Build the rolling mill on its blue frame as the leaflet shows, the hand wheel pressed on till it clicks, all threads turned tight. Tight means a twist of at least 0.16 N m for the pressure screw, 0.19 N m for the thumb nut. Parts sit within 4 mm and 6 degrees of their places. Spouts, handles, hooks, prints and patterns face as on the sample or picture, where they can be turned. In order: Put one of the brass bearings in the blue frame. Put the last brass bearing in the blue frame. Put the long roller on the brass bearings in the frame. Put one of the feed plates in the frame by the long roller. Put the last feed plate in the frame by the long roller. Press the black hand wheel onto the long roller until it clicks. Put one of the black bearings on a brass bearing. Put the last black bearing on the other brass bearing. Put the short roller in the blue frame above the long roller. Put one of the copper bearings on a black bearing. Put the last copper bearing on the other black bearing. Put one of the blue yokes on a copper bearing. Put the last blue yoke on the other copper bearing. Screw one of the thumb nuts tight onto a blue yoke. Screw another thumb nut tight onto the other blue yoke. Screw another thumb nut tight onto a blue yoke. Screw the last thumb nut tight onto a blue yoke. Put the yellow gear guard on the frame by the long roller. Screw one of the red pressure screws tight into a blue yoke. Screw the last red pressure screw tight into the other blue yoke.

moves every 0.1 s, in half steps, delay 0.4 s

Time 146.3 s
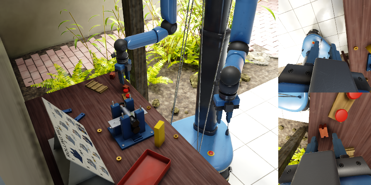C537 R464727584500600500437500422041e533663624 L576707466500600500400500496030e607661539

hold
R502510499
R503524501
R503536501
R504542499502498499500
R502536499
R500526500
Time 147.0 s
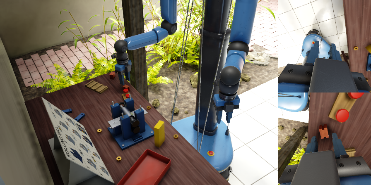C537 R464729584500600499437499422041e533663624 L576707466500600500400500496030e607661539

R500514500
hold
hold
R500498500499500503460
hold
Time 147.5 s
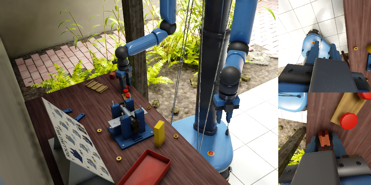C537 R465738584501600500438501422041e532663624 L576707466500600500400500496030e607661539

R500500500500500500500
hold
hold
hold
hold
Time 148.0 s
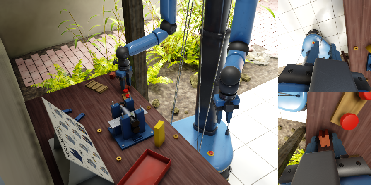C537 R465739584499600500438500422039e532663624 L576707466500600500400500496030e607661539

hold
R500486500
R500470500
R500446493500498500500
R501426483500492500500
R502420460500482500500
R502428438500472500500
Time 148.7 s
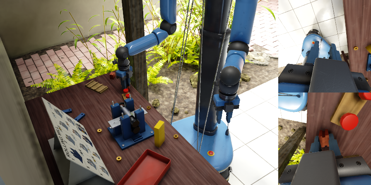C537 R465738584500600500438500422024e532663624 L576707466500600500400500496030e607661539

R500438425500466500500
R499448419501464497500
R500452418501462497500
R502452420500462500500
R503454421498464501500
